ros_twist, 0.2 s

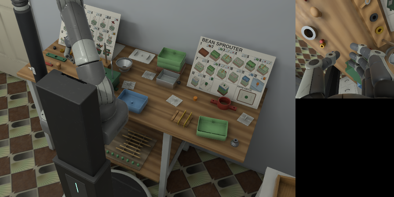R 443 433 126, -2 -5 -100, 78 -62 1, 27, tips 0 -27 175, 30 24 178, 0 24 178, -30 24 178. Base. Camera -669 -621 1282, 63 33 -70, 48 -87 2

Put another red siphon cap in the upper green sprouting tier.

twist: {linear: {x: -0.193, y: 0.171, z: -0.089}, angular: {x: -0.03, y: -0.01, z: 1.11}}
gripper: {position: 0.027}
thumb: {thumb_x: 0.000, thumb_y: 0.000, thumb_z: 0.000}
index: {index_x: 0.000, index_y: 0.000, index_z: 0.000}
middle: {middle_x: 0.000, middle_y: 0.000, middle_z: 0.000}
ring: {ring_x: 0.000, ring_y: 0.000, ring_z: 0.000}
cmd_vel: {linear: {x: 0.000, y: 0.000}, angular: {z: 0.00}}
